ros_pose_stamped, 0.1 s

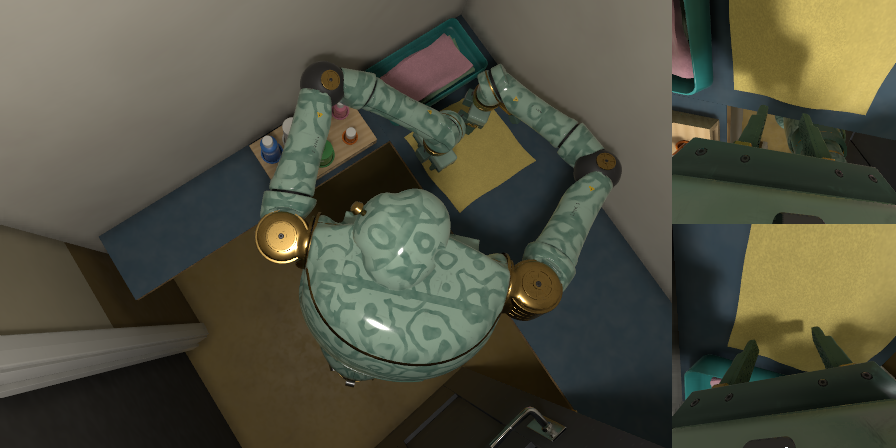R 532 -130 46, 0 1 -100, -98 18 0, 75. L 389 -33 72, 0 1 -100, -70 -71 -1, 45. Base. Camera -47 118 1472, 15 3 -99, 22 -98 1
right_pose: {position: {x: 0.5317, y: -0.1304, z: 0.0464}, orientation: {x: -0.640, y: 0.768, z: 0.002, w: 0.004}}
right_gripper: {position: 0.0747}
left_pose: {position: {x: 0.3889, y: -0.0333, z: 0.0723}, orientation: {x: -0.926, y: 0.378, z: 0.001, w: 0.003}}
left_gripper: {position: 0.0445}
base: {forward: 0.0000, left: 0.0000, turn_left: 0.000}

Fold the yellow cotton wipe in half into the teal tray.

right_pose: {position: {x: 0.5318, y: -0.1420, z: 0.0467}, orientation: {x: -0.694, y: 0.720, z: 0.002, w: 0.003}}
right_gripper: {position: 0.0697}
left_pose: {position: {x: 0.3911, y: -0.0413, z: 0.0683}, orientation: {x: -0.926, y: 0.378, z: 0.001, w: 0.003}}
